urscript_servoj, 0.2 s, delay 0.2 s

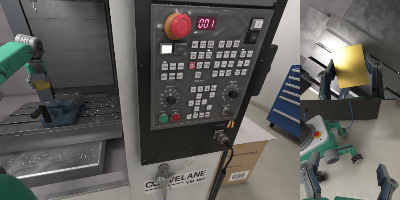R joints 44 56 52 90 49 -19 17, 209 -298 488, 15 69 -71, 74 -55 -38, 116. L joints 151 85 52 48 63 98 50, 283 955 1068, -2 31 -95, 100 8 0, 59. Torso joints 280. Base. Head 38 26. Camera 114 63 1314, 71 55 -44, 61 -79 0
servoj([0.7613, 0.9700, 0.9115, 1.5739, 0.8499, -0.3361, 0.2947]) # right
rq_move(0) # right
servoj([2.6354, 1.4782, 0.9044, 0.8310, 1.0994, 1.7133, 0.8702]) # left
rq_move(125) # left
set_torso([0.280])
set_base([0.000, 0.000, 0.0000])
set_head([0.6619, 0.4554])

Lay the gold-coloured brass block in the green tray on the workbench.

servoj([0.7601, 0.9691, 0.9112, 1.5718, 0.8497, -0.3384, 0.2952]) # right
servoj([2.7097, 1.4914, 0.9455, 1.1097, 1.1196, 1.8612, 0.8598]) # left
rq_move(147) # left
set_head([0.6608, 0.4552])
